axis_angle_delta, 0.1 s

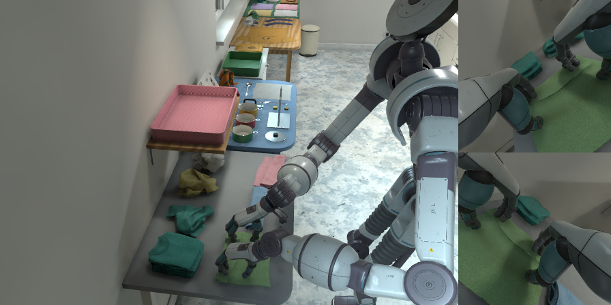R 578 210 765, 12 0 -99, 98 18 11, 50, tips 22 21 153, 30 91 154, 5 91 154. L 585 371 765, 12 1 -99, -98 16 -12, 48, tips 22 -24 152, 30 -95 154, 6 -91 154. Base. Camera 456 1285 1892, 13 -82 -56, -99 -15 -1

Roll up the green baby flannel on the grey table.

right position: 0.1 0.0 -0.1; rotation: -0.07 1.00 0.05 0.6; gripper: 7.9; thumb: 0.0 -2.1 -0.2; index: 0.0 1.1 0.0; middle: 0.0 1.1 0.0
left position: 0.1 0.1 -0.3; rotation: -0.08 1.00 0.00 1.0; gripper: 7.2; thumb: 0.0 2.0 0.0; index: 0.0 -0.2 0.1; middle: 0.0 -0.6 0.0
base: 0.0 0.0 0.0
